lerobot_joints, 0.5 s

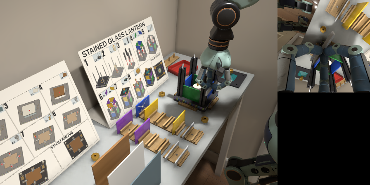R joints -16 -7 138 -4 38 29, 261 79 935, 1 1 -100, 99 -17 1, 2, tips 0 -11 133, 6 5 132, -6 4 132. Torso joints 216. Base. Camera 158 774 1396, 39 -71 -58, -89 -46 -3
{"j1.pos": -16.1, "j2.pos": -6.6, "j3.pos": 138.0, "j4.pos": -4.1, "j5.pos": 38.4, "j6.pos": 28.6, "grip.pos": 1, "thumb_x.pos": 0.0, "thumb_y.pos": -11.4, "thumb_z.pos": 132.6, "index_x.pos": 6.3, "index_y.pos": 4.5, "index_z.pos": 131.8, "middle_x.pos": -5.5, "middle_y.pos": 4.4, "middle_z.pos": 132.3, "t1.pos": 216.0, "forward.pos": 0.0, "left.pos": 0.0, "turn_left.pos": 0.0}

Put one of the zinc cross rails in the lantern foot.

{"j1.pos": 3.8, "j2.pos": -11.4, "j3.pos": 134.3, "j4.pos": -0.1, "j5.pos": 44.2, "j6.pos": 5.8, "grip.pos": 0, "thumb_x.pos": 0.0, "thumb_y.pos": -5.5, "thumb_z.pos": 129.0, "index_x.pos": 0.0, "index_y.pos": 0.1, "index_z.pos": 126.7, "middle_x.pos": 1.1, "middle_y.pos": -0.5, "middle_z.pos": 126.6, "t1.pos": 216.0, "forward.pos": 0.0, "left.pos": 0.1, "turn_left.pos": 0.0}
